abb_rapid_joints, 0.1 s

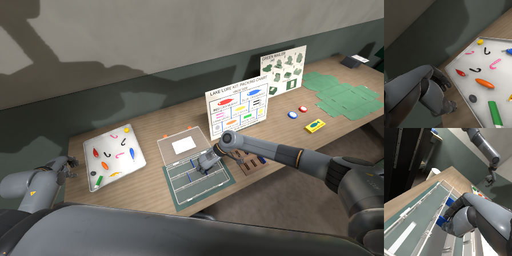R joints 41 45 -78 83 -72 54 84, 364 -35 43, -4 6 -100, -52 85 7, 4, tips 17 37 124, 24 57 125, 6 57 124, -14 42 56. L joints -43 26 24 117 30 -46 15, 282 572 98, 4 2 -100, -87 -50 -4, 34, tips 17 -21 123, 26 -72 124, 6 -72 124, -13 -40 66. Torso joints 804. Base. Head 6 54. Camera 123 8 729, 58 6 -81, 10 -99 0
T_ROB_R: MoveAbsJ [41.1,44.7,-77.9,83.4,-72.1,53.9,83.7], vmax, fine, tool0;
T_ROB_R: g_MoveTo 3.5;
T_ROB_R: Set_thumb [17.2,37.4,123.5];
T_ROB_R: Set_index [24.4,57.4,124.6];
T_ROB_R: Set_middle [5.6,57.5,123.8];
T_ROB_R: Set_ring [-13.5,42.5,56.3];
T_ROB_L: MoveAbsJ [-42.7,26.2,23.9,116.6,30.1,-46.1,14.6], vmax, fine, tool0;
T_ROB_L: g_MoveTo 34.0;
T_ROB_L: Set_thumb [17.1,-21.4,123.2];
T_ROB_L: Set_index [25.8,-71.7,124.3];
T_ROB_L: Set_middle [5.6,-71.9,124.1];
T_ROB_L: Set_ring [-13.1,-40.2,66.4];
Set_torso [804.4];
Set_base [0.0,0.0,0.0];
Set_head [6.0,54.2];

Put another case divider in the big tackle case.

T_ROB_R: MoveAbsJ [41.2,44.7,-77.9,83.4,-72.1,54.0,83.7], vmax, fine, tool0;
T_ROB_R: g_MoveTo 13.5;
T_ROB_R: Set_thumb [17.2,32.2,123.5];
T_ROB_R: Set_index [25.3,62.0,124.7];
T_ROB_R: Set_middle [5.6,61.9,123.9];
T_ROB_R: Set_ring [-13.5,41.3,61.5];
T_ROB_L: MoveAbsJ [-42.6,26.2,23.9,116.5,30.0,-46.1,14.6], vmax, fine, tool0;
T_ROB_L: g_MoveTo 34.2;
T_ROB_L: Set_thumb [17.1,-21.2,123.3];
T_ROB_L: Set_index [25.6,-71.9,124.3];
T_ROB_L: Set_middle [5.6,-72.1,124.2];
T_ROB_L: Set_ring [-13.1,-40.4,66.8];
Set_base [0.0,-0.1,0.0];
